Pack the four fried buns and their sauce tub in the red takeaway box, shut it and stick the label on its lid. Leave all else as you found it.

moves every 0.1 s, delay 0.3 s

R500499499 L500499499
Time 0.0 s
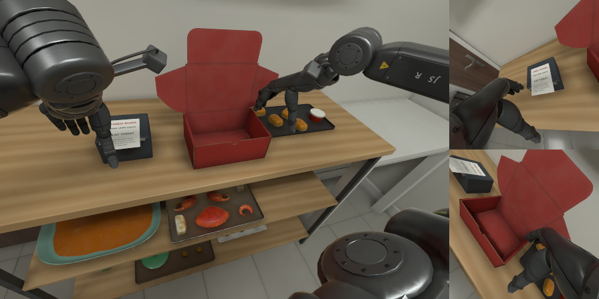C542 R541572364499600500435500576096t515488623i521606624m504606625r487607622l472604602e613522292 L449569323500600500565500424096t515512623i521394624m504394625r487393622l472396602e409533249 E458535

hold
Ri501500500r500489501l500498501
Ri502500500m501500500r500458494l502476507
Rm502500500r502437467l506446496
Rm502500500r503452448l507440467
Ri501500500l505464455
Rr501497481l501491466
Rr500500496l500501485
Rr500500498l500501496
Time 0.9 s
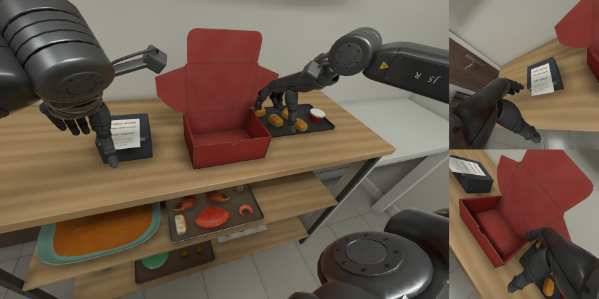C542 R541572364499600500435500576096t515488623i523606624m506606625r490540579l478540584e613522292 L449569323500600500565500424096t515512623i521394624m504394625r487393622l472396602e409533249 E458535

Rr500501496l500501498
Li501500500r500511501l500502501
Rr500500498 Li502500500m501500500r500542494l502524507
Li502500500m502500500r502563467l506554496
Lr503549448l507560468
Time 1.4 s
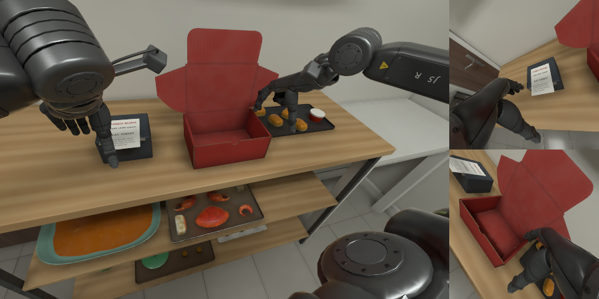C542 R541572364500600500435500576096t515488623i524605624m506606625r490540567l478539560e613522292 L449569323500600500565500424096t515512623i521394624m504394625r487394622l472396602e409533249 E458535

Ll505536455
Ll501509466
Ll500499485
Lr500499495
R500495498 L500496498l500500497
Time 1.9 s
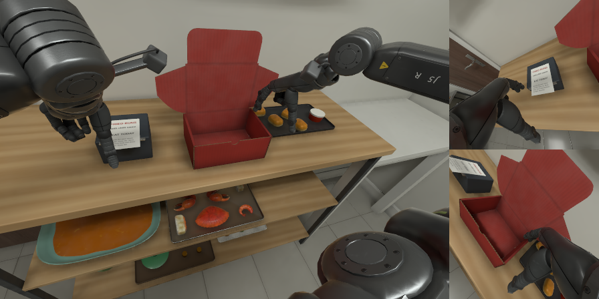C542 R541572364500600500435500576096t515488623i524605624m506606625r490540566l478539560e613522292 L449569323500600500565500424096t515512623i523394624m506394625r490461572l479463569e409533249 E458535

R500489498e504499501 L500490497e503503502
R500482497501500500500e506495502 L501481497501500500500e505502502
R501476498e507490503 L501475498e508497501
R501471497e505487504 L501471498e509492501
R500471499e504486504 L500472498500500501500e509490500
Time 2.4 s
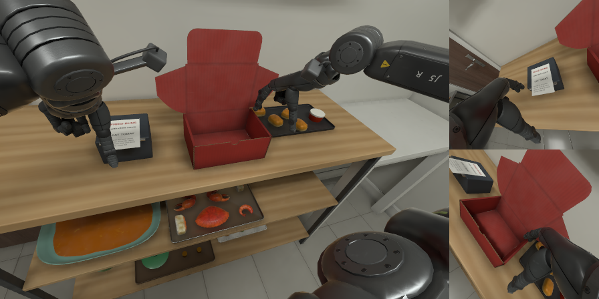C542 R541571365499600500435500576096t515488623i524605624m506606625r490540566l478539560e614523293 L449568324500600500565500424096t515512623i523394624m506394625r490460566l478461559e409535250 E458535

R499477499500500500500e503486504 L500478499e508489500
R499481499e503486503 L499482499e507489499
R499480499e503486503 L499481499e507488498
R499479499e503485503 L500480499e507487498
R499477499e502484503 L500477499e508486499
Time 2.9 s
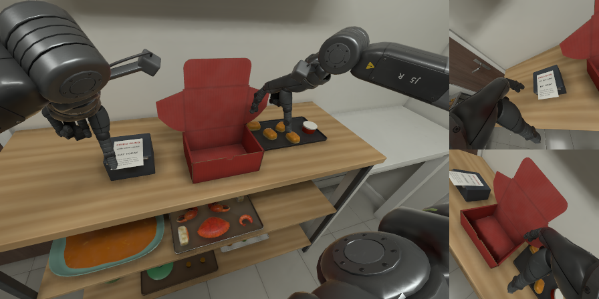C540 R536571370499600500435499576096t515488623i524605624m506606625r490540566l478539560e610528300 L444568329499600500566501425096t515512623i523394624m506394625r490460566l478461559e408542255 E458535

R500479499e502484503 L500479499e507488499
R499479499e502484503 L499479499e507488499
R499479500e501483503 L499480499e507488499
R499479500e501483503 L499480499e507489500
R499479499e501483503 L499480500500500499500e508491501
